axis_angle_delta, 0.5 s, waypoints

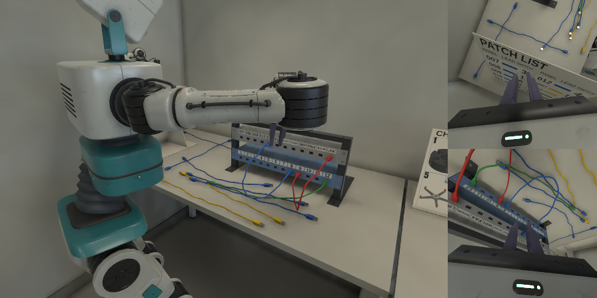R 536 -193 219, 34 36 -87, -73 68 -1, 20. L 414 525 269, 24 -24 -94, -70 -71 0, 23. Base. Camera -152 -754 530, 58 73 -36, 78 -62 0

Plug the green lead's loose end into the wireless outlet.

right position: -8.0 12.4 -3.4; rotation: 0.01 0.02 1.00 33.7; gripper: 2.3
left position: 0.0 0.0 0.0; rotation: 0.19 0.05 -0.98 0.7
base: -0.1 0.0 0.0
